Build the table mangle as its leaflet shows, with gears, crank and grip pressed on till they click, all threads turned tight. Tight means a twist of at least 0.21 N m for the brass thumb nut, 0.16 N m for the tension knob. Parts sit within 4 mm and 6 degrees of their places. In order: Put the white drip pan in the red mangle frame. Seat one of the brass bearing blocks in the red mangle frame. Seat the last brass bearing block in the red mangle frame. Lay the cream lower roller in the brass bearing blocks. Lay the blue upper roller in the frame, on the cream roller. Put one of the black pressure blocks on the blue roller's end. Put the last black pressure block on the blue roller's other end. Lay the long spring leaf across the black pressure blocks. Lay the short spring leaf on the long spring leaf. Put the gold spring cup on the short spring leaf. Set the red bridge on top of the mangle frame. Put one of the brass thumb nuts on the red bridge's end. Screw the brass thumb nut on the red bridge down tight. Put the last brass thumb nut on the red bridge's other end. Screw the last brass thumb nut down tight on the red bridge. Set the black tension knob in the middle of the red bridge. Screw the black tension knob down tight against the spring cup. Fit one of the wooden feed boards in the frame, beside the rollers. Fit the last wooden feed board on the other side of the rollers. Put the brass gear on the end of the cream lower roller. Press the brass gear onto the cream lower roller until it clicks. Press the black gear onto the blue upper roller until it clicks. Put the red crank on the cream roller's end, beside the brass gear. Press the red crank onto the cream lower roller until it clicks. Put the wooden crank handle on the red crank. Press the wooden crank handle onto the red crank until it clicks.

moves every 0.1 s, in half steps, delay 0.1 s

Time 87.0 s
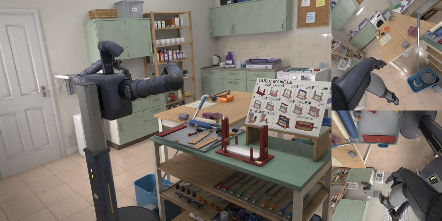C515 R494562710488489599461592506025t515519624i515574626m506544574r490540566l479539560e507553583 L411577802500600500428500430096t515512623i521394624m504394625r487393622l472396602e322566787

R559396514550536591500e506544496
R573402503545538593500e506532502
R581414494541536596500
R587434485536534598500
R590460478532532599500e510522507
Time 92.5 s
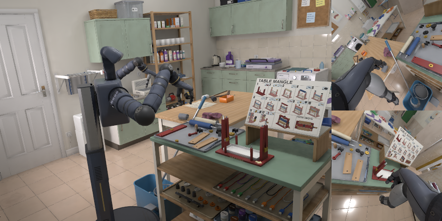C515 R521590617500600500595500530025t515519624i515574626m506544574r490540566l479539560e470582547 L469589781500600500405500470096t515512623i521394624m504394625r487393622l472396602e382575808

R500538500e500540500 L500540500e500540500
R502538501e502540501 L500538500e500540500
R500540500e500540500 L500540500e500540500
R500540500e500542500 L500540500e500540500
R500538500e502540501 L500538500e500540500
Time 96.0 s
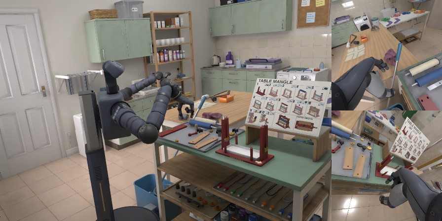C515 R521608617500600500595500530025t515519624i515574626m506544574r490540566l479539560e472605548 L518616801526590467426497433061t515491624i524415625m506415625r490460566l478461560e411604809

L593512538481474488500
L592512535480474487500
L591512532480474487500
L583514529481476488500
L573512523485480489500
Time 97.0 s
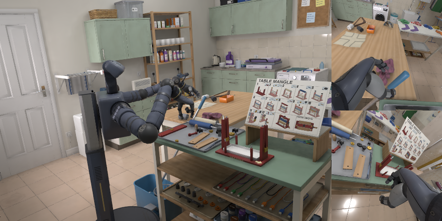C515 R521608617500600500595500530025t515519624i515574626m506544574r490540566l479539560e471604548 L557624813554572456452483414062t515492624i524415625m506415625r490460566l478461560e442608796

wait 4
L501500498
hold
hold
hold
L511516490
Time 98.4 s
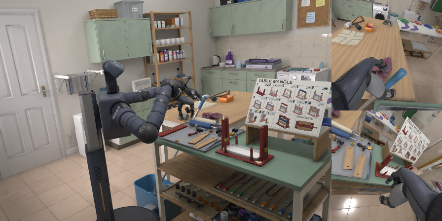C515 R521608617500600500595500530025t515519624i515574626m506544574r490540566l479539560e471604548 L563632809554572457453484413062t515492624i524415625m506415625r490460566l478461560e446611793

L514520488
L514518488
L510512491
hold
hold
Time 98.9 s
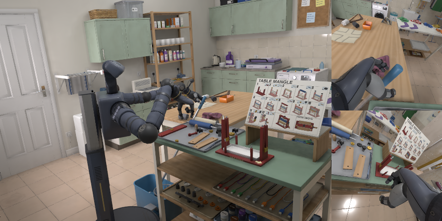C515 R521608617500600500595500530025t515519624i515574626m506544574r490540566l479539560e471604548 L567637805555572457453484413062t515492624i524415625m506415625r490460566l478461560e450613790

Lt500495500i500504500m500504500
Lt500494500i500505500m500505500
Lt500494500i500505500m500505500
Lt500495500i500505500m500505500
Lt500496500i500505500m500505500
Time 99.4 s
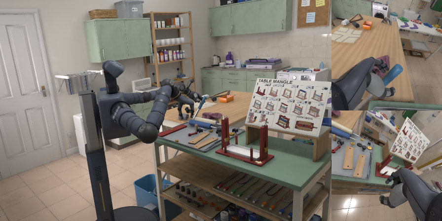C515 R521608617500600500595500530025t515519624i515574626m506544574r490540566l479539560e471604548 L567637805555572457453484413053t515487624i524419625m506419625r490460566l478461560e450613790

Lt500496500i500505500m500505500
Lt500496500i500505500m501505500
Lt500496500i500505500m501505500
Lt500496500i500505500m500505500
Lt500496500i500505500m500505500
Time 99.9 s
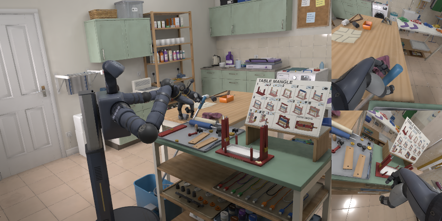C515 R521608617500600500595500530025t515519624i515574626m506544574r490540566l479539560e471604548 L566637805555572457453484413039t515481624i524427625m507427625r490460566l478461560e450613790

Lt499496500i500505500m500505500
Lt499496500i500505500m500505500
Lt500496500i500505500m500505500
Lt500495500i500505500m500501500
Lt500495500i500501500
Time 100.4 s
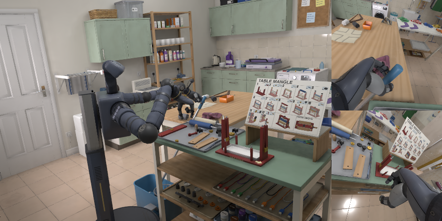C515 R521608617500600500595500530025t515519624i515574626m506544574r490540566l479539560e471604548 L566637806555572457453484413026t515475624i524434626m506434626r490460566l478461560e450613790

Lt500499499i500502499m500502499
Lt500496499i499504499m500505499r500500499l501500499
Lt501493498i499507498m500507498r500500497l501500497
L500500500t501492498m499505498
Lt501491498i500505499r500500497l501500497
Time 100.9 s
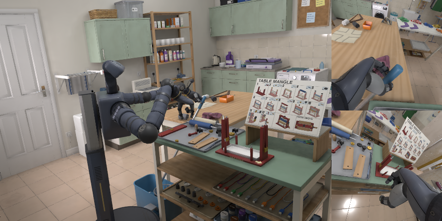C515 R521608617500600500595500530025t515519624i515574626m506544574r490540566l479539560e471604548 L566637806555572457453484413023t515473624i523436625m507435625r490460565l479461558e450613790

Li500504499r500500497l501499497
Lm500504499
Li499504499r500500497l500500498
L497498501r500499497l500500498
L486494503499500497500
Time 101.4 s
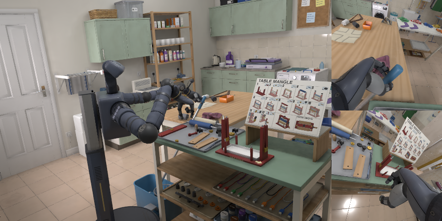C515 R521608617500600500595500530025t515519624i515574626m506544574r490540566l479539560e471604548 L566637806555572457453484413022t515473624i524437625m506435625r490460560l479460554e450613790

L472488505
L465484507499500497500r500499498l500499499
L462484508500500496500
L457484510498500495500
L447480512498500495500r499499499l500499499
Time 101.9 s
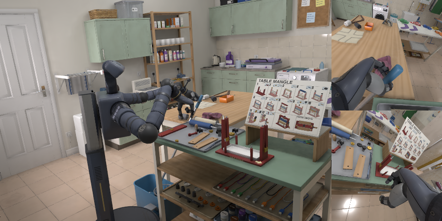C515 R521608617500600500595500530025t515519624i515574626m506544574r490540566l479539560e471604548 L560634807557570457453485413022t515473624i524436625m506435625r490459557l479459552e442614795

L435476514499502493500e429496539
L426474516499502493500
L419474517497500492500
L419476517497500492500
L419478517497502492500
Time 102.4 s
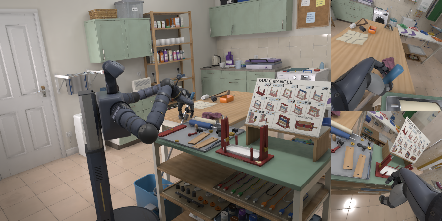C515 R521608617500600500595500530025t515519624i515574626m506544574r490540566l479539560e471605548 L542627810562565456452487413022t515473624i524436625m506435625r490458556l478458551e422614805

L419480517497502492500
L419482517497500492500
L416482518499500493500
L416484518499502493500
L416486518497502492500t498492498r500499499
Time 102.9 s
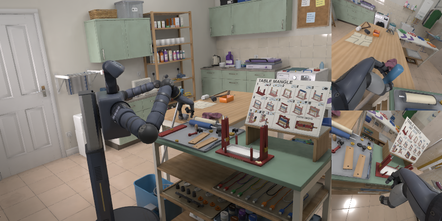C515 R521608617500600500595500530025t515519624i515574626m506544574r490540566l479539560e471605548 L520620814567560455451490413022t516473624i524436625m506435625r490458556l478458551e397609809

L418488519497500492500
L418490519497500492500
L416492518497502492500
L415494520499502493500
L415496520499500493500e422450464
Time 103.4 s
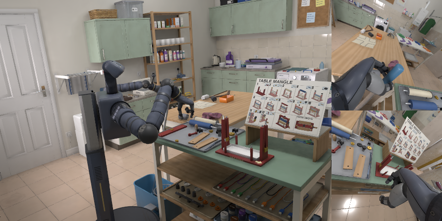C515 R521608617500600500595500530025t515519624i515574626m506544574r490540566l479539560e471605548 L498615818571553454450493414022t516473624i524436625m506435625r490457556l478458551e372594806

L415498520497500492500
L415498520498500490500
L414500522498500490500
L414500522497500492500t497492498
L417500521499502493500
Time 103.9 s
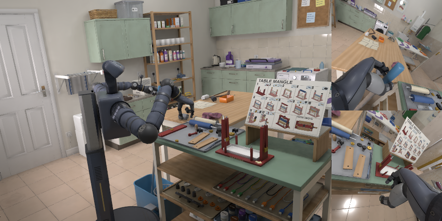C515 R521608617500600500595500530025t515519624i515574626m506544574r490540566l479539560e471605548 L475613823576546454450496414022t516473624i524437625m506435625r490457556l478458551e351587795

L423502517499502493500
L432502516499502493500
L442500514499500493500t502496499i500502499m500503499
L450500511499500493500i500502500
L457500510t502498500
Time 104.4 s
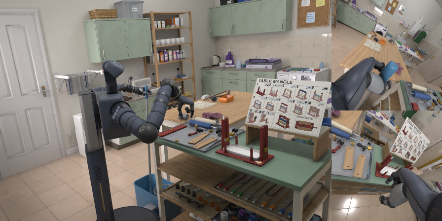C515 R521608617500600500595500530025t515519624i515574626m506544574r490540566l479539560e471605548 L455613827578540453449498414011t514466622i523441624m506440624r490457556l478458551e338596784

L475500507t501498500i500501500m500501500
L493500501i500501500m500502500
Lt500498500i500501500
Lt500498500i500501500
Lt500497500i500502500m500501500
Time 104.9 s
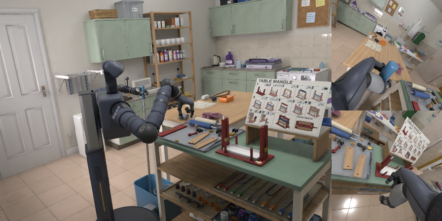C515 R521608617500600500595500530025t515519624i515574626m506544574r490540566l479539560e471605548 L449613828579539452449499414007t516464623i523443624m506442624r490457556l478458551e335599781

Lm500501500
Li500502500m500502500
Lt500497499
L500500500t500496499i500502500m500502500
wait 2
Li500501500m500501500
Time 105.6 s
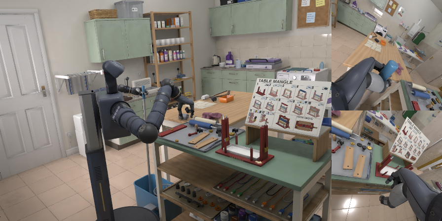C515 R521608617500600500595500530025t515519624i515574626m506544574r490540566l479539560e471605548 L449613828579539452449499414001t516462623i523446624m506445624r490457556l478458551e335599781

Lt500497500m500501500
Li500501500m500501500
Lt500496499m500501500
Lt500495499i500502500m500502500
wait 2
L494500498t500495499i500502500m500501500
L490500493i500502499
L486500492m500501500
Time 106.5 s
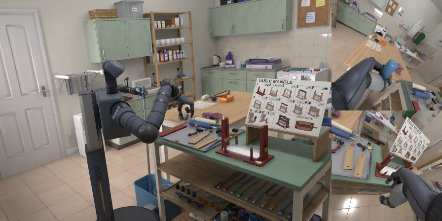C515 R521608617500600500595500530025t515519624i515574626m506544574r490540566l479539560e471605548 L448613828579539452449499414000t516460623i523449625m506448624r490457556l478458551e335599781

L486500492t500494498m500501500
L486498492
L487498494
L487498494
L486500492
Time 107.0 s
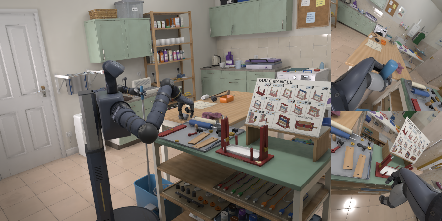C515 R521608617500600500595500530025t515519624i515574626m506544574r490540566l479539560e471605548 L445613826579539452449499414000t516460623i524449624m506449624r490457556l478458551e332600778

L486498492
L488498493
L493498495
L496500498
hold
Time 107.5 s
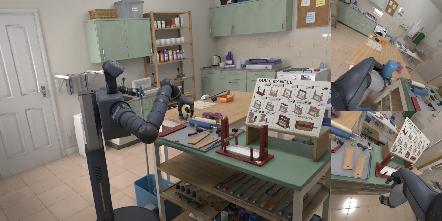C515 R521608617500600500595500530025t515519624i515574626m506544574r490540566l479539560e471605548 L442613825579539452449499414000t516460623i524449624m506449624r490457556l478458551e330601775

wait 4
L500500500
hold
hold
L497500503
L495500507
L493500506
L493500506t500497499
Lt500499500i500501500
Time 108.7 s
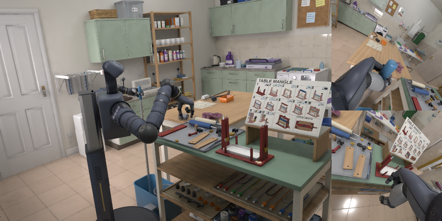C515 R521608617500600500595500530025t515519624i515574626m506544574r490540566l479539560e471605548 L441613826579539452449499414000t516459623i524449624m506449624r490457556l478458551e330601775

Lt500501500i500499500m500499500
Lt500502500i500498500m500497500
Lt500503500i500496500m500496500
Lt500504500i500495500m500495500
Lt500513501i500486501m500486501r500502504l500500503
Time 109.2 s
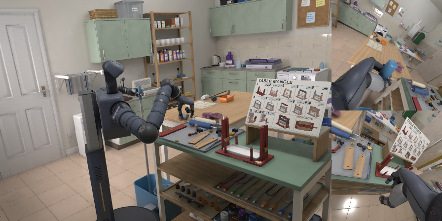C515 R521608617500600500595500530025t515519624i515574626m506544574r490540566l479539560e471605548 L440613826579539452449499414000t516462623i524447624m506447624r490457556l478458551e330601775

Lt500521501i500478501m500478501l500501503
Lt500527501i500473501m500473501r500502507l501502506
Li500479500m500479501
Lr500500504l500500503
Lr500500502l500500502
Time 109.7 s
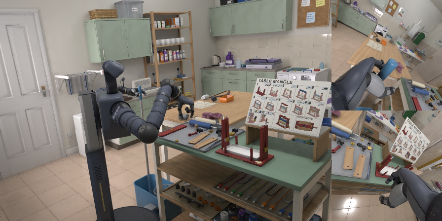C515 R521608617500600500595500530025t515519624i515574626m506544574r490540566l479539560e471605548 L440613826579539452449499414057t515489625i524417626m506417625r490460562l479460557e330601775

Lr500500502
Lr500500503
Ll501500501
Lr500500502
hold
hold
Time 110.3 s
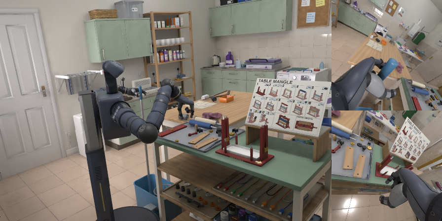C515 R521608617500600500595500530025t515519624i515574626m506544574r490540566l479539560e471605548 L440613826579539452449498414066t515493625i524413625m506413626r490460567l479460559e330601775

L497496503t500505500i500495500m500495500
L491494507r500501500
L488494508i500496500
L489494506r500500499
L489494506
L488494508
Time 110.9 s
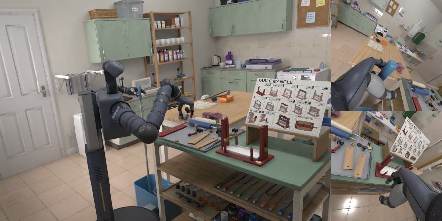C515 R521608617500600500595500530025t515519624i515574626m506544574r490540566l479539560e471605548 L438612827579539452449498414075t515498625i524408625m506408626r490460567l479460559e330602774

L488494508
L489494506
L486494507
L483492510
L476486516e499514497
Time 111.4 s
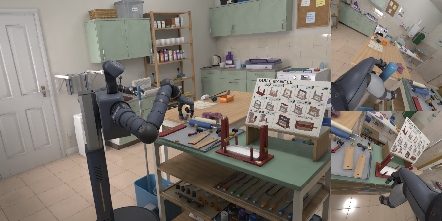C515 R521608617500600500595500530025t515519624i515574626m506544574r490540566l479539560e471605548 L435610829579539452449499414075t515498625i524408625m506408626r490460566l479460559e329602774

L467484521e502520501
L464482524e502516501
L464482524e499506497
L462482523
L463482521
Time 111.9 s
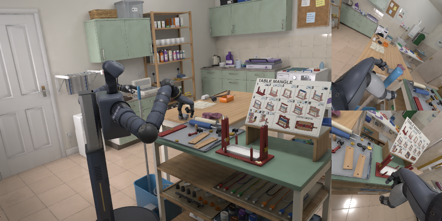C515 R521608617500600500595500530025t515519624i515574626m506544574r490540566l479539560e471604548 L426606835579538452449499414075t515498625i524408625m506408626r490460566l479460559e329605774

L465482522
L470484520
L482492512
hold
hold
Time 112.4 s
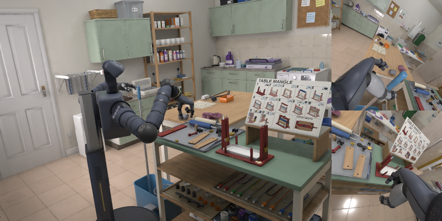C515 R521608617500600500595500530025t515519624i515574626m506544574r490540566l479539560e471604548 L418602840579539452449498414075t515498625i524408625m506408626r490460566l479460559e330605774

hold
B500500502
B500500509
B500500519
L497500501 B500500530
R499500502 B500500540
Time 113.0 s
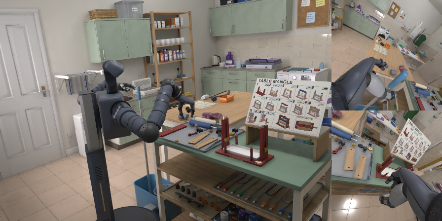C515 R523608620500600500594500533025t515519624i515574626m506544574r490540566l479539560e474604550 L413602840580539454451499413075t515498625i524408625m506408626r490460566l479460559e327605772

L496500500 B500500548
R501500503 B500500556
B500500563
B500500569
B500500573
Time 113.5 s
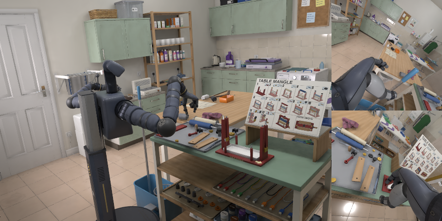C515 R530608645500600500587500550025t515519624i515574626m506544574r490540566l479539560e495604566 L380602840587539470468499405075t515498625i524408625m506408626r490460566l479460559e309605757

L498500499 B500500577
B500500580
L498498499 B500500581
B500500581
L500500500 B500500579
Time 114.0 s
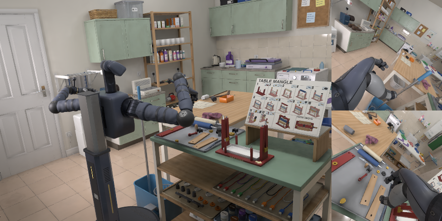C515 R531608684500600500569500573025t515519624i515574626m506544574r490540566l479539560e521604599 L331602828592539497497499400075t515498625i524408625m506408626r490460566l479460559e287605728

B500500576
B500500572
B500500567
B500500561
L502500501 B500500554
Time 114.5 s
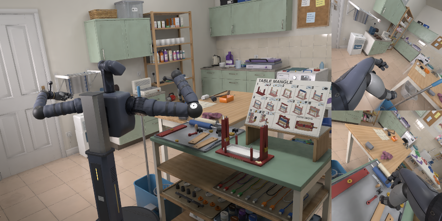C515 R521608720500600500546500589025t515519624i515574626m506544574r490540566l479539560e535604636 L290602803590539522525498403075t515498625i524408625m506408626r490460566l479460559e275605695

B500500545
B500500536
R501500498 L502498501 B500500526
L504498502 B500500517
hold
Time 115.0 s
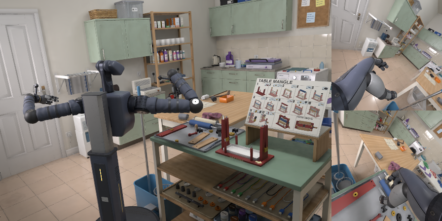C515 R512608739500600500531500595025t515519624i515574626m506544574r490540566l479539560e539604658 L270602784585539536540498408075t515498625i524408625m506408626r490460566l479460559e272605675

R503500499 L502500501
hold
hold
hold
hold
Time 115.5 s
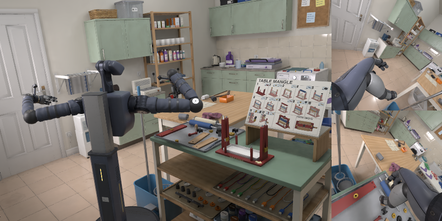C515 R511608740500600500530500595025t515519624i515574626m506544574r490540566l479539560e539604659 L269602783584539537541498409075t515498625i524408625m506408626r490460566l479460559e272605673

Rt500497501i500505501m500500505r500500501
Rt500487501i501515501m499505522r500498512l501499504
Rt500477500i501524500m498527543r498513541l501501525
Rt501474498i505522499m498552544r496544553l497524545
Rt501480497i505516497m499555526r497567539l492558539
Rm500536507r500549515l492562516
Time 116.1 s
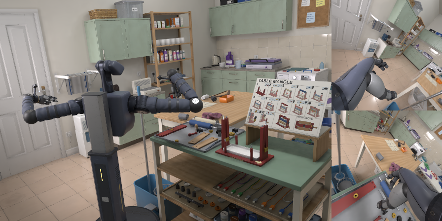C515 R511608740500600500530500595070t515498625i517598626m504568618r488552608l479540587e539604659 L269602783584539537541499409075t515498625i524408625m506408626r490460566l479460559e272605674

Rm500517500r501526500l496537498
Rt500499500m500506500r501509498l500513495
Rl501505498
hold
Rr500501500l500502499
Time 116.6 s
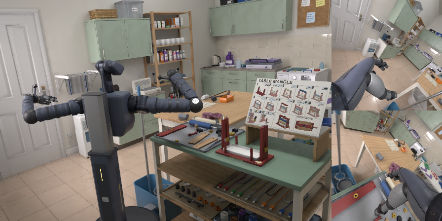C515 R511608740500600500530500595096t515487623i521603625m504606626r488606621l472602603e539604659 L269602783584539537541499409075t515498625i524408625m506408626r490460566l479460559e272605674

Rl500502499
Rt500505501i501500500m500498500r500498500l500501500 L502500501
R517512507500504500500t500515501i500492500m500490499r500489500l500494503 L518502508499504506500
R540530519498510499500t500516501i500490500m500488500r500488500l500492504 L543504516499510517500
R562546529496518500500t500513500i500490499m500488500r500488500 L561504524499516523500
R575554534496526500500t500511500i500491499m500487500r500488500l500495502 L567502527499518528500
R578560536498528499500t500507500i500490500m500488500r500489500l501490503 L569500527498518530500
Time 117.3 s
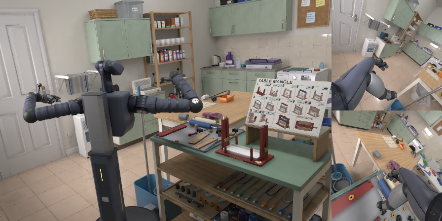C515 R519614743500600498537502593074t515504624i521592625m504594625r488594621l472597606e538604657 L276603786582547531535502406075t515498625i524408625m506408626r490460566l479460559e271603676

R577562533499528497500i500494500m500495500r500495500l501489503 L568500525498518530500
R578562531501526498500t500502500i500499500r500497500l500492502 L569500521499518528500
R578562531503524499500t500508500i500498500m500499500r500498500 L572498520499518528500
R581562530503522499500t499500500i500499500m500499500 L576498520498518530500
R581560528503520499500m500498500 L579498519498518530500
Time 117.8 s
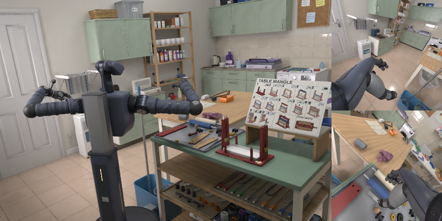C515 R539630753499600497558503581056t515513624i521584625m504585625r488584622l472585609e538609659 L295604792570569517517507402075t515498625i524408625m506408626r490460566l479460559e269596683

R581558528503518499500t500496500 L578496516498516530500
R580558526503516499500 L579496514500516530500
R572554524503512497500m500499500 L578498512500516530500
R560548522503510497500 L577498509498516530500
R544546514 L576498506498516530500
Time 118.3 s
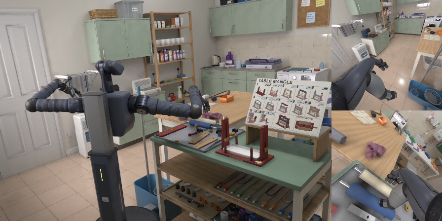C515 R561646760499600499570501571056t515511624i521582625m504583625r488583622l472585609e537617665 L315604796550587506499508400075t515498625i524408625m506408626r490460566l479460559e267590696

R530546511501506498500 L573500503500516530500
R517534507 L569502497502516531500
R506514502 L566502493500516530500
L563504490500516530500
L558506488503516529500
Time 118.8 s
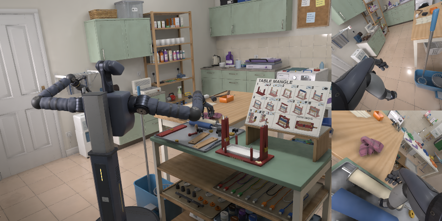C515 R568655763500600500573500568056t515511624i521582625m504582625r488583622l472585609e536621668 L334604796523597500482504402075t515498625i524408625m506408626r490460566l479460559e268591717

L555508484503514528500
L552510481502512525500
L535508485500510515500
L514504493499504506500
hold
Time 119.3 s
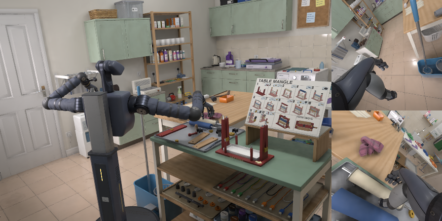C515 R568655763500600500573500568056t515511624i521582625m504582625r488583622l472585609e536621667 L347607792500600500470500405075t515498625i524408625m506408626r490460566l479460559e275598739

hold
hold
hold
hold
R501500503 L500500500
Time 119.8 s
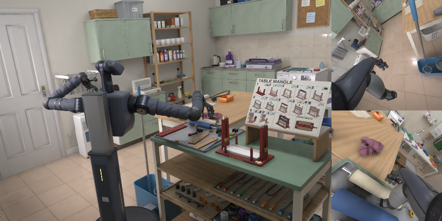C515 R568655763500600500573500568056t515511624i521582625m504582625r488583622l472585609e536621667 L347607792500600500470500405075t515498625i524408625m506408626r490460566l479460559e276599739

hold
hold
hold
R497518501
R497534503
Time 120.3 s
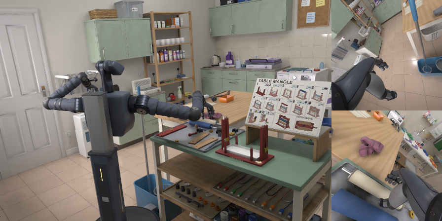C515 R568655763500600500573500568056t515511624i521582625m504582625r488583622l472585609e536621668 L347607792500600500470500405075t515498625i524408625m506408626r490460566l479460559e276599739

R497538503
R499534502
R500528500
R500520500
R500510500
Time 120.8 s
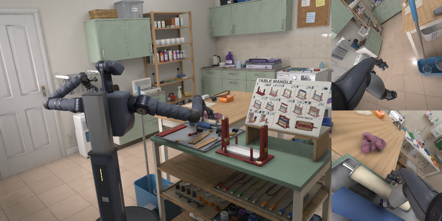C515 R568664764500600500573500568056t515511624i521582625m504582625r488583622l472585609e535624668 L347607792500600500470500405075t515498625i524408625m506408626r490460566l479460559e276599739

hold
hold
Rt500504500i500496500m500496500r500496500l500497500
Rt500505500i500495500m500495500r500495500l500496500
Rt500505500i500495500m500495500r500495500l500496500
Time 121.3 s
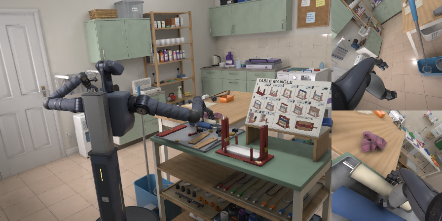C515 R568665764500600500573500568052t515513624i521580625m504580625r488581622l472583609e535624668 L347607792500600500470500405075t515498625i524408625m506408626r490460566l479460559e276599739

Rt500504500i500495500m500495500r500495500l500496500
Rt500504500i500495500m500495500r500495500l500496500
Rt500504500i500495500m500495500r500495500l500496500
Rt500504500i501500500m500499500r500495500l500496500
Rt500508498i500496499m500497499r500499500l500494500
